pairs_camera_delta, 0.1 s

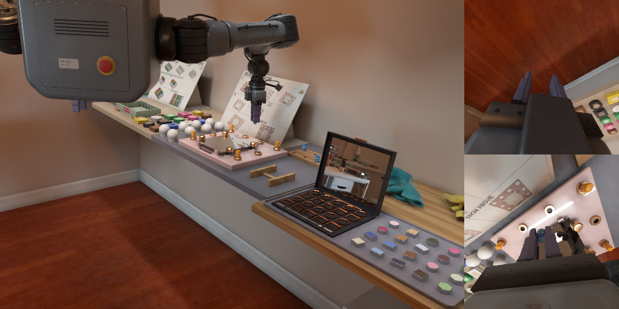R 95 -146 1675, -4 94 33, 27 33 -90, 17. L -614 -189 1651, -5 94 33, 18 -32 93, 38. Base. Camera 543, 5 -94 -33

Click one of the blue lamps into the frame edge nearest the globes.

R: position x=-48 y=-8 z=+16 rotation rx=+0.0 ry=-0.1 rz=+0.1 grip=-17 | L: position x=+0 y=+0 z=+0 | base forward=+0 left=+0 turn_left=+0.0
